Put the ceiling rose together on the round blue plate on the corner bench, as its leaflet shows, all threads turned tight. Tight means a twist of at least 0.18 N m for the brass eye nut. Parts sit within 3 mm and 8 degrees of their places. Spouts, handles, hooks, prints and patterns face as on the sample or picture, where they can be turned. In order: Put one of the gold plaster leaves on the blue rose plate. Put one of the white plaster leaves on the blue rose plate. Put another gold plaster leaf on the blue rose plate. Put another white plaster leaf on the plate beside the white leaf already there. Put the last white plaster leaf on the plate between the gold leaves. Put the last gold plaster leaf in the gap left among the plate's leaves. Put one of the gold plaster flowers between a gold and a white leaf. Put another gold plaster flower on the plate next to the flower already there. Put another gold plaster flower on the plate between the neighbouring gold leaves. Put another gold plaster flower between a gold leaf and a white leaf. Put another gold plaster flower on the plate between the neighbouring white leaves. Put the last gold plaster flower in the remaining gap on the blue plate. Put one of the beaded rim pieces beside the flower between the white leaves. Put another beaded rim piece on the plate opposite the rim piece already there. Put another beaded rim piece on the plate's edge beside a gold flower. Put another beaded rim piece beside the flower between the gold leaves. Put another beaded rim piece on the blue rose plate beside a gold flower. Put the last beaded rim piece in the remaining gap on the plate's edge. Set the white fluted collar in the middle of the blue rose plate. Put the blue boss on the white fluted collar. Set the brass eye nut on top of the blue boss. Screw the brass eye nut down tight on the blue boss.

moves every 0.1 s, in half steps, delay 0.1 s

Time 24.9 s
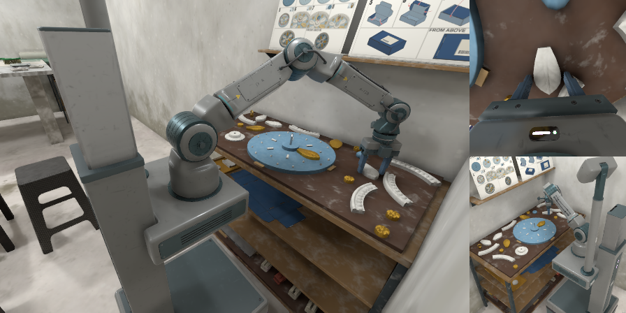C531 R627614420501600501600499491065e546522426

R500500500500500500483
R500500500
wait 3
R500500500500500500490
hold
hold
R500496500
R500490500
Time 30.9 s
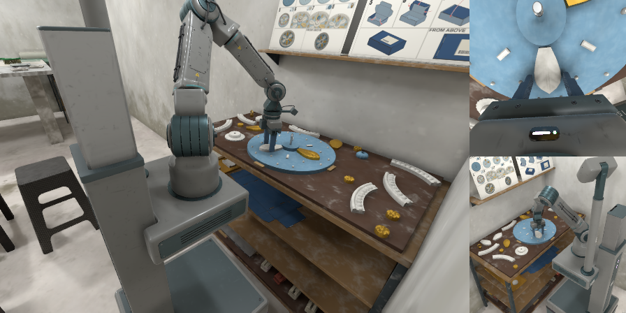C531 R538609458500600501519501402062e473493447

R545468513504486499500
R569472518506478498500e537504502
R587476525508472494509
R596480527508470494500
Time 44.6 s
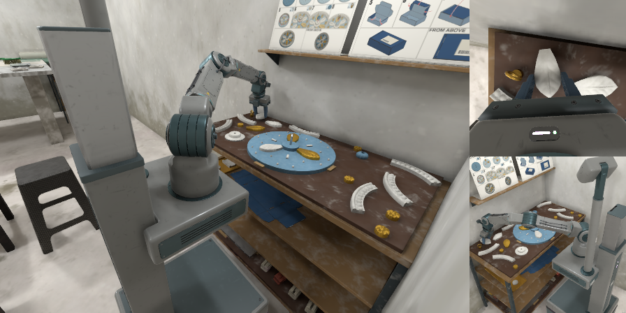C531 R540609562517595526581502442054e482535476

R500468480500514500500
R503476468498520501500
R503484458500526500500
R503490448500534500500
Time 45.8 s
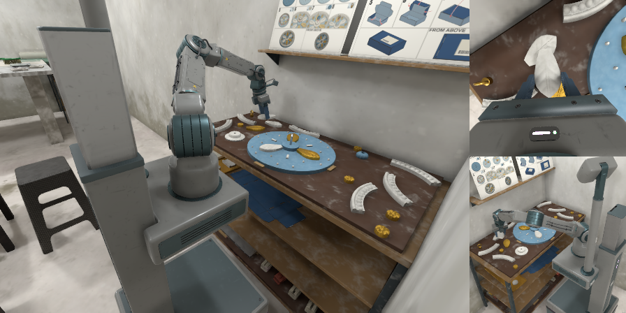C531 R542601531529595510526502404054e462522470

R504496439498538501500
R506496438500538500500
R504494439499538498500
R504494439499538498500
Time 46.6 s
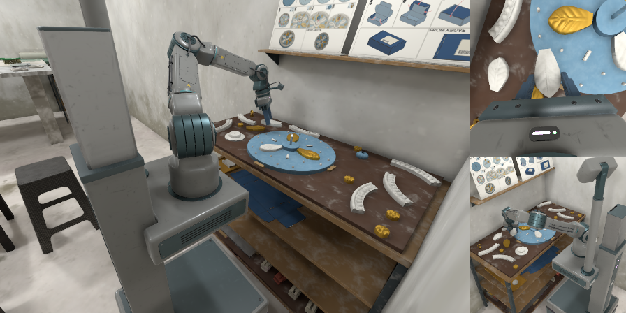C531 R544600504528596491469501405054e454520468

R504504439500536500500
R504508439500538500500
R504510442500538500500
R505512444498536501500
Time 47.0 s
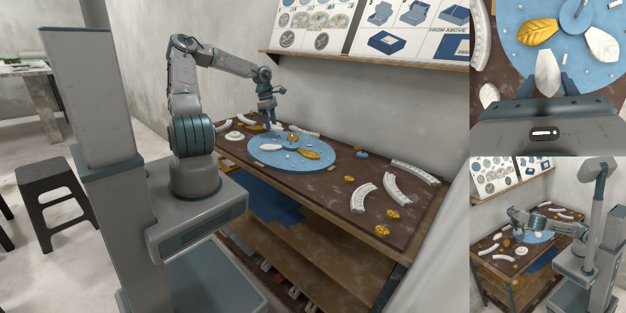C531 R545601492525596484444501417054e453521468

R505514451498532501500
R503514460500528500500
R502510473500518500500
R502506483500510500500
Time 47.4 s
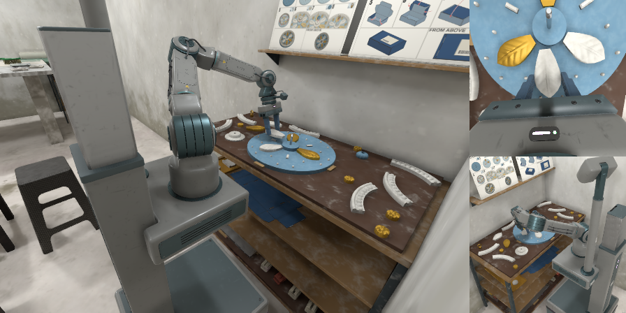C531 R546604482520596479427500432054e454523469

R501502492500506500500
hold
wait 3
R500502500
R500508500
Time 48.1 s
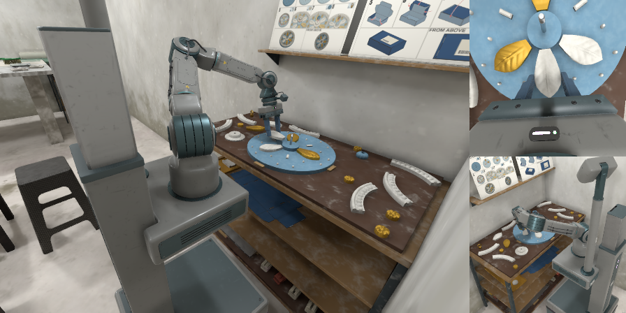C531 R546604480519596478424500435054e454523469

R499514498
R499518498e496516508
R500520500e497518510
R500520500e499512506
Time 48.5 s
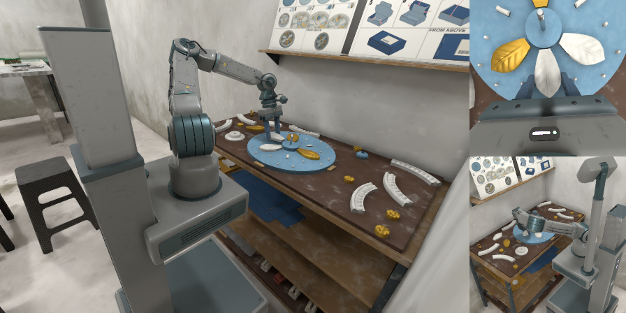C531 R546607480519596478424500435054e454525470

R500516500e502506503
R500510500500502500500
hold
hold
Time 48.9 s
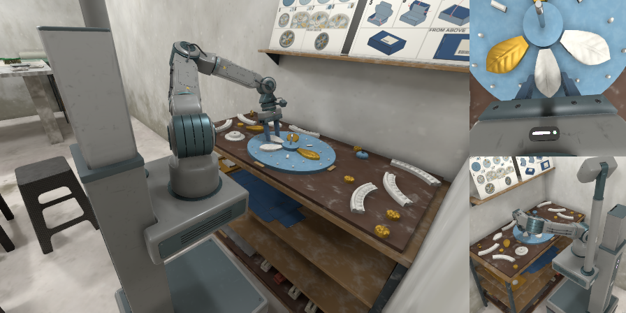C531 R546610480519596478424500435054e454527471

R500504500500500500510
R500504500500500500508
hold
hold
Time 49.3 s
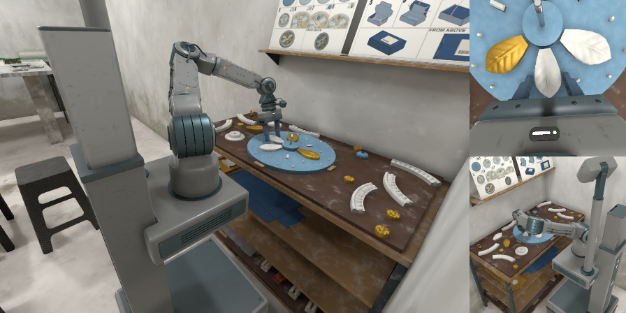C531 R546611480519596478424500435062e454527471

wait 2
R500496500
R500490500
R500482503
R497476510502498503500
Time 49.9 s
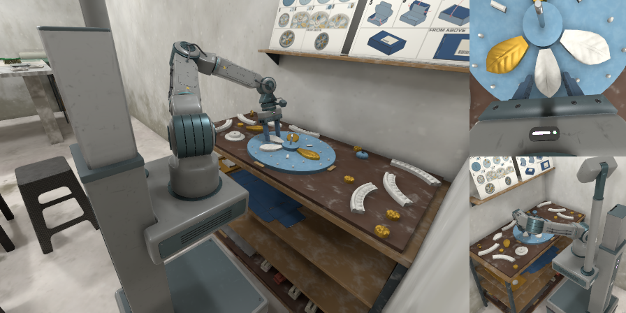C531 R546610480519596478424500435062e454527471

R492470526508496507500
R490466546513496510500
R489470568518494517500
R494476585523492523509
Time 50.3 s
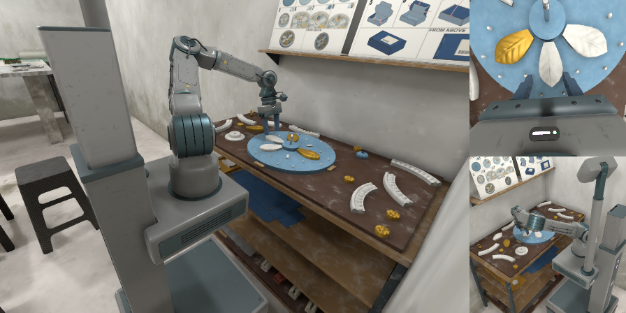C531 R544603486515597484425500434062e455522469

R507484595527490525500e568486501
R519492598527490525500e583502507
R531500600528490527500e597514509
R538502602526490528500e610526509
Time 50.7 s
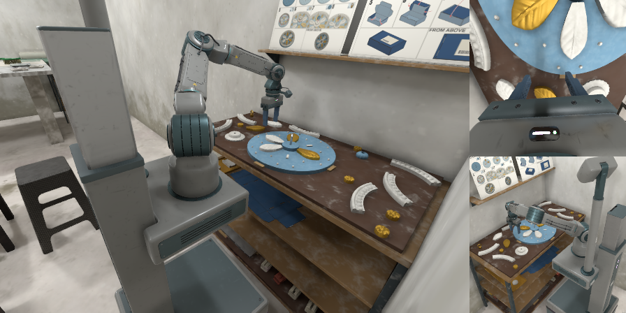C531 R545599506498600501430500429071e469519469

R539506601526490528500e616540507
R538512599526490528500e616554504
R532514589524492525500
R526514573519494521500
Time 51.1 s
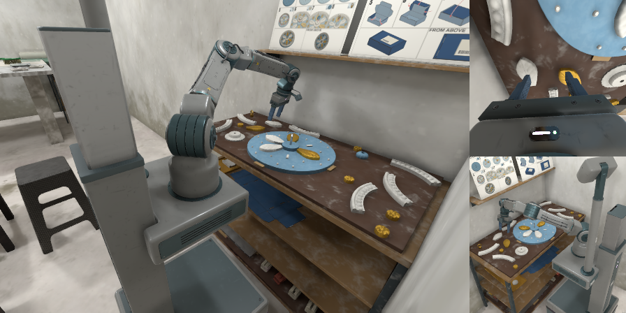C531 R553600527478596519436500423071e493527470

R516514551515496516500
R509512531510496510500
R502506516505498506500
hold
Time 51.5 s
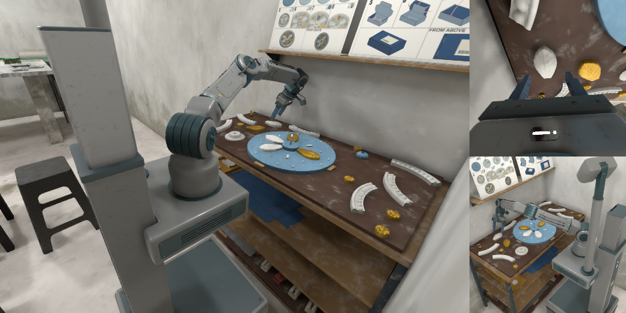C531 R557602539466590527439500421071e509537469

hold
hold
hold
R500506500
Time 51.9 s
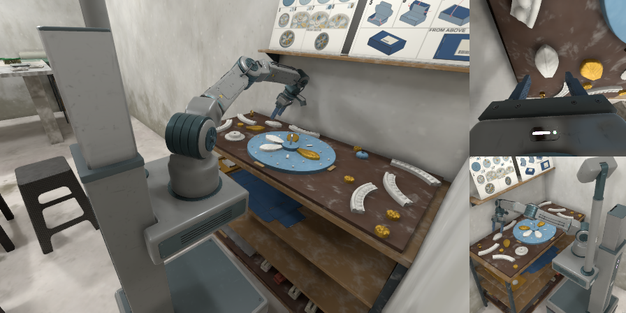C531 R557602539464589527439500421071e510538469

R500512500
R500522500
R500530500
R500534500502502499500
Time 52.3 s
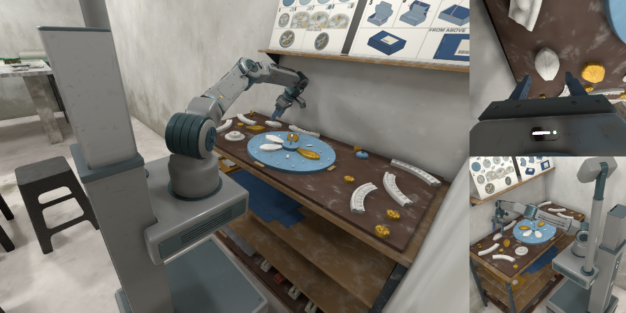C531 R557606540464589527439500421071e510539469

R500532500
R500524500
R500516500
R500506500
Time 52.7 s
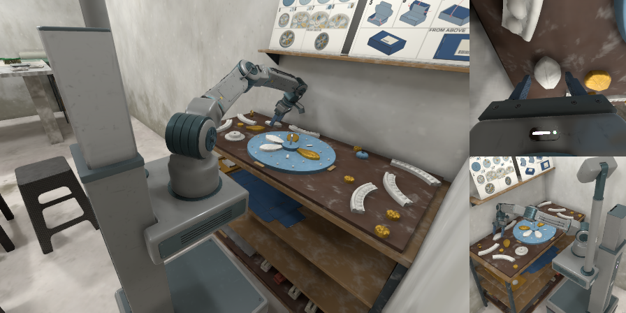C531 R557612540465589528438501421071e510541470

hold
R500500500500500500477
hold
hold
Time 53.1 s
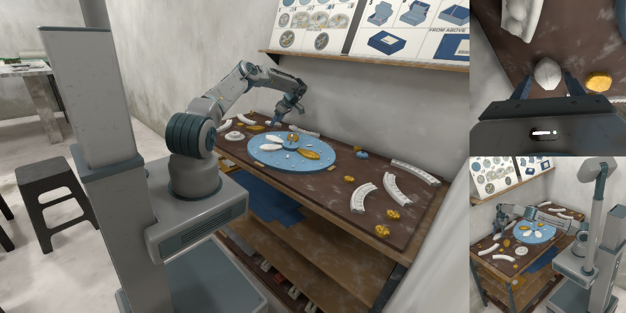C531 R557612540465589529438501421055e510542470

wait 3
R500496500500500500490
R502492499
R504486489500496500500
R509480478500494500500
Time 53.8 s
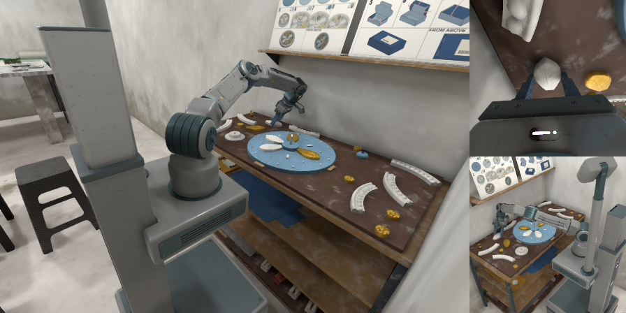C531 R557611539465589528438501421054e510542470

R515476461500488500500e502484493
R522474443500480500500e510482490
R529478423500474500500e515478486
R534480406498470501500
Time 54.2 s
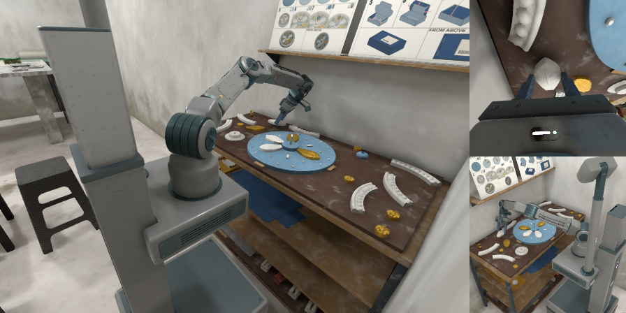C531 R561607530462589524448501415054e511538469

R536480399498466501500
R538480398500466500500
R538480398500466500500e523484480
R538482398499466498500
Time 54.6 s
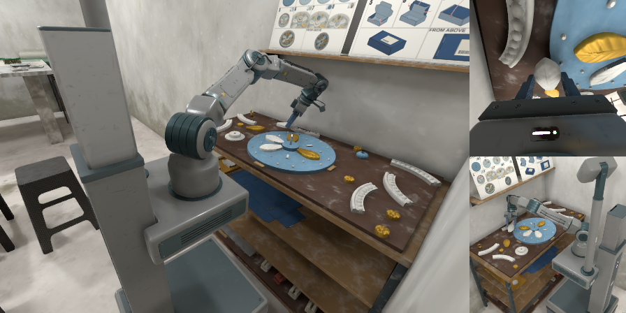C531 R569603508458589515470502405054e515532464

R538484401499466498500
R538486398500466500500
R536496399498466501500
R536504405498468501500e525502483
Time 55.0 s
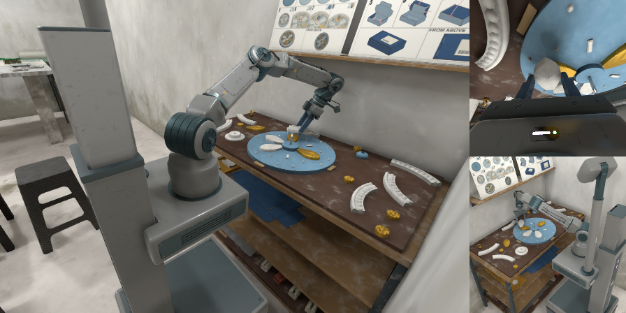C531 R577600486456590504495502400054e520529459

R531510416500472500500e522506489
R525514431500476500500
R519512453499482498500
R511510472499490498500
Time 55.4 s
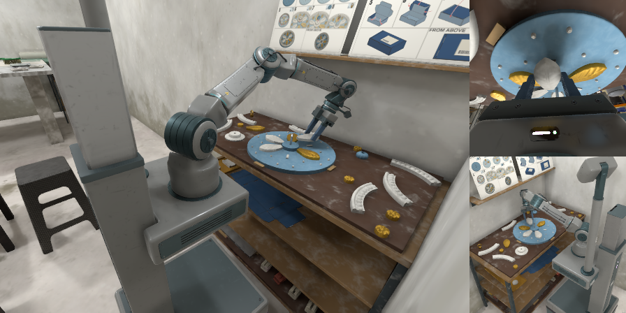C531 R584602469456590495515502401054e525529456

R505506486500496500500
hold
hold
hold
